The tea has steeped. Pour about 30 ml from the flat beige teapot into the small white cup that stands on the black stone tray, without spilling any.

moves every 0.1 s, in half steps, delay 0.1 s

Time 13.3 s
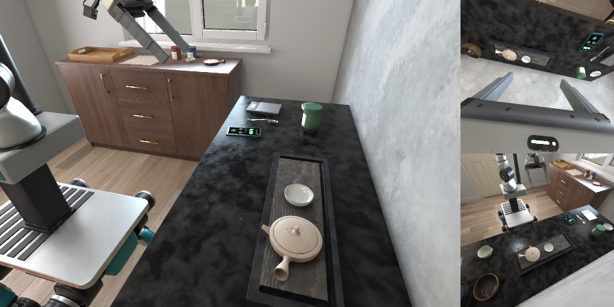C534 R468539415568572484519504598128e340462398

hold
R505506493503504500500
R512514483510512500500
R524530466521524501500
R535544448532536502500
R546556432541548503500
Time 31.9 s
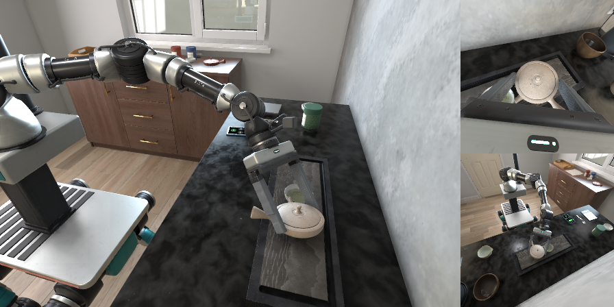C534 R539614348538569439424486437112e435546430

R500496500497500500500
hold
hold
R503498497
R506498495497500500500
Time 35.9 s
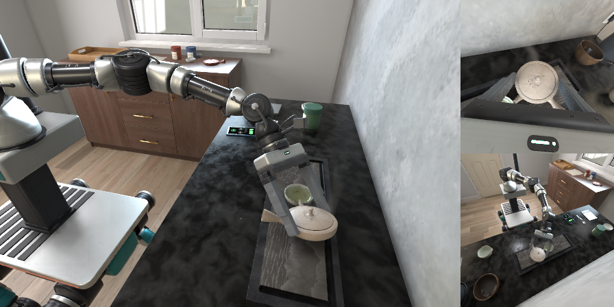C534 R545613344538565435424483438112e437552423

hold
hold
hold
R500502500504500499500
R500506500513500500500
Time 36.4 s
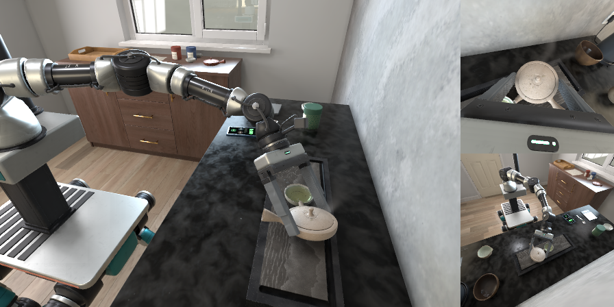C534 R545613344538565434424482438112e437552423

R500510500520500499500
R500508500524500501500e503478469
R497500500526500500500
R498486501527500501500
R498478501526500500500
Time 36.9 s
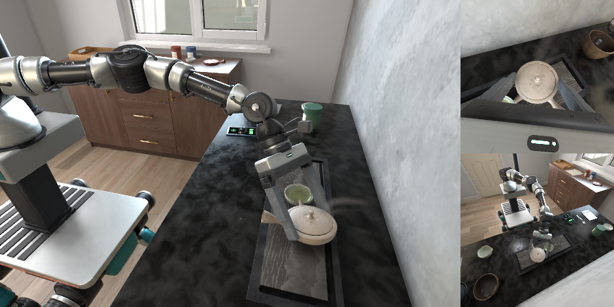C534 R545614344538575445424492436112e438548418

R501474502523500500500
R501482502
hold
hold
hold
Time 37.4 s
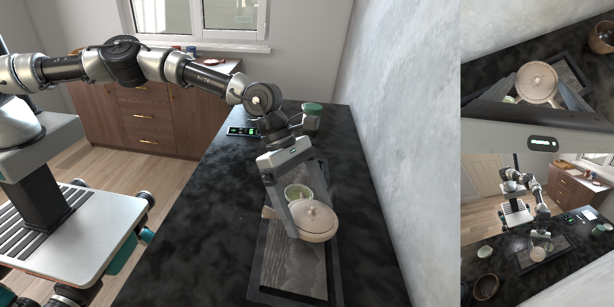C534 R545611345538581455424500435112e438542411

hold
hold
hold
hold
hold
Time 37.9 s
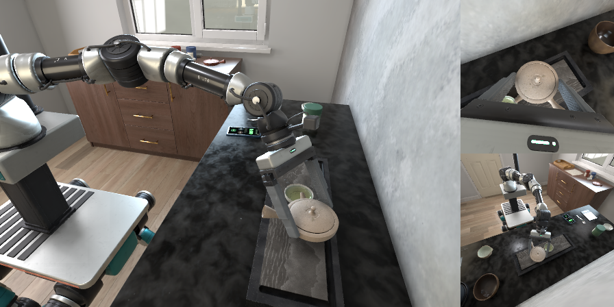C534 R545611345538581455424500435112e438542411

hold
hold
hold
R498498501500498500500
R498496501500496500500
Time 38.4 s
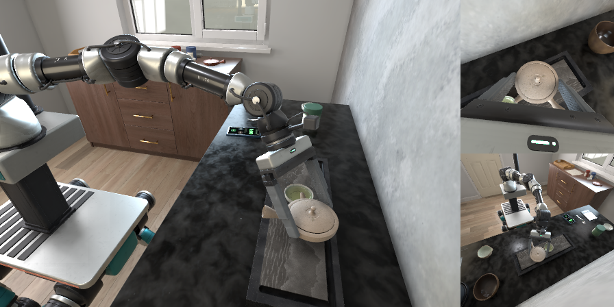C534 R545611344538581455424500435112e438542412

R497496500500492500500
R499494498500490500500
R497494497500486500500
R497492497500482500500
R495492497500478500500
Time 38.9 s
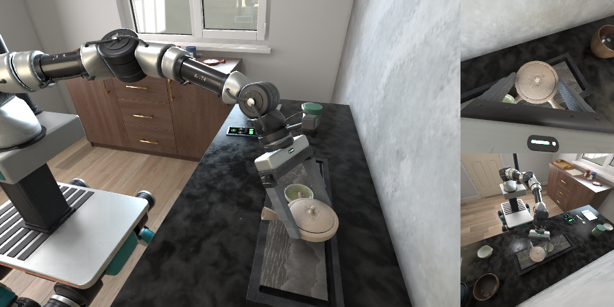C534 R544610344542581459430500429112e437537413

R495492497500476500500
R495492497500472500500
R493492495500470500500
R492492493500466500500
R492492493500464500500
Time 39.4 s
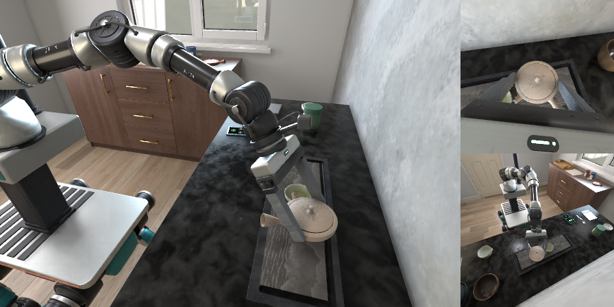C534 R543608343550581468447500415112e435527409

R493494495501462502500
R492494496501462502500
R491496495500460500500e486468444
R491496495500460500500
R491498495500460500500
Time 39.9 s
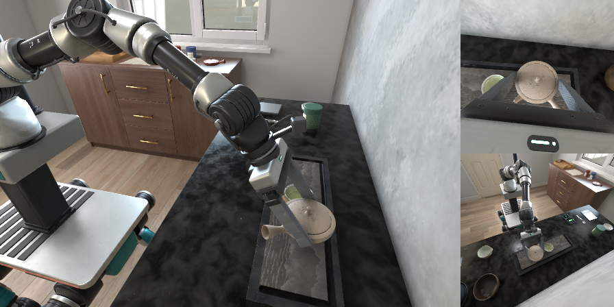C534 R541608342556581485474500404112e432519398

R491500495500460500500
R489502496500460500500
R489502496499462498500
R490502498500464500500
R492504496500466500500
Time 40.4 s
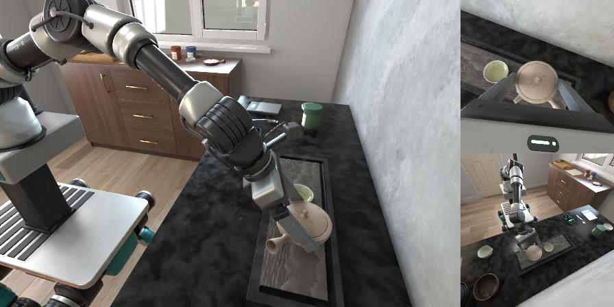C534 R540608341559581500500499400112e430518387

R492506496500468500500
R491506495502470499500
R490510498502474499500
R492516496502478499500
R493524498499482498500
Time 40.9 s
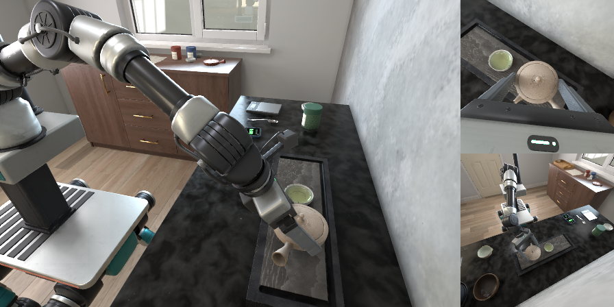C534 R538610340557581514523500403112e429521377

R496530498500486500500
R496534498500490500500
R499532498500494500500
R498528501
R500522500
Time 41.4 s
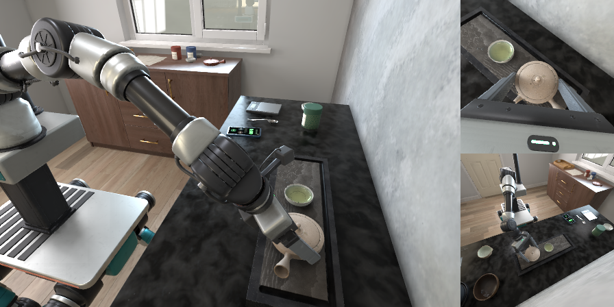C534 R537617340556581519532500405112e429527373

R500514500
R499508498
R500502500
hold
hold
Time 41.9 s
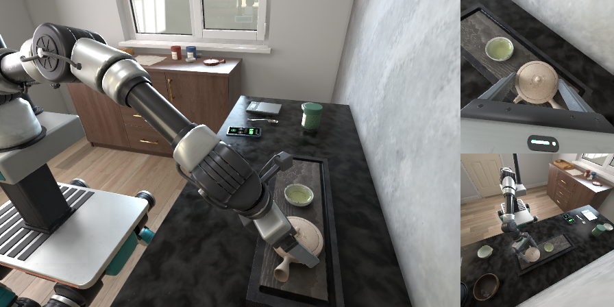C534 R537619340556581519532500405112e429529372

hold
hold
R500502500500500500516
hold
hold
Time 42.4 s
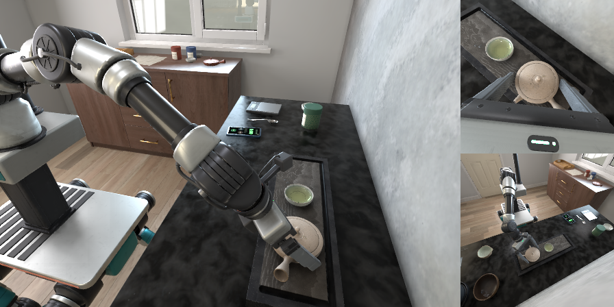C534 R537620340556581519532500405128e429529372

hold
R499498498
R493490498
R483476495
R472458491
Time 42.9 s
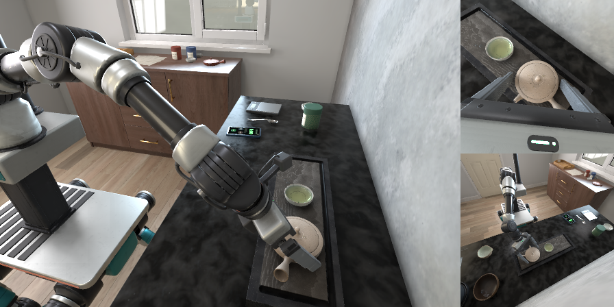C534 R536618340556581519532500405128e429527372

R462442487e482438507
R453424484e473424511
R448410483
R445404483
R446406482
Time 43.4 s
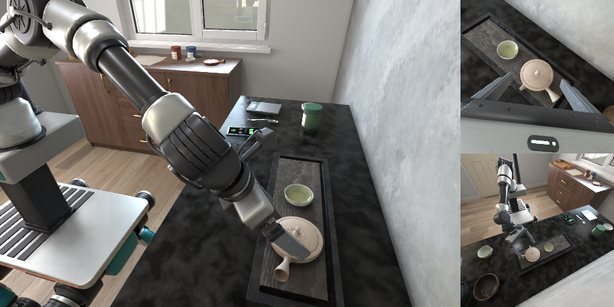C534 R527604337556581519532500405128e424515374

R453414484
R463430489
R478458492
R490484498
hold
